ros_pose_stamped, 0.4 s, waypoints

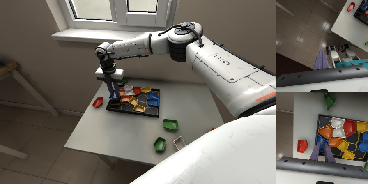R 575 -113 62, 0 0 -100, -60 -80 0, 19. L 326 297 321, 0 0 -100, 0 -100 0, 0. Base. Head -28 46. Camera 141 -38 516, 62 -33 -72, -47 -88 0
right_pose: {position: {x: 0.5750, y: -0.1133, z: 0.0615}, orientation: {x: 0.949, y: -0.316, z: -0.002, w: 0.001}}
right_gripper: {position: 0.0194}
left_pose: {position: {x: 0.3258, y: 0.2966, z: 0.3210}, orientation: {x: 1.000, y: 0.000, z: 0.000, w: 0.001}}
left_gripper: {position: 0.0000}
base: {forward: 0.0000, left: 0.0000, turn_left: 0.000}
head: {pan: -0.486, tilt: 0.801}

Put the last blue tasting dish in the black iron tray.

right_pose: {position: {x: 0.5745, y: -0.1128, z: 0.0517}, orientation: {x: 0.950, y: -0.312, z: 0.004, w: -0.002}}
right_gripper: {position: 0.0220}
left_pose: {position: {x: 0.3257, y: 0.2967, z: 0.3210}, orientation: {x: 1.000, y: 0.000, z: 0.000, w: 0.001}}
left_gripper: {position: 0.0003}
base: {forward: 0.0001, left: 0.0000, turn_left: 0.000}
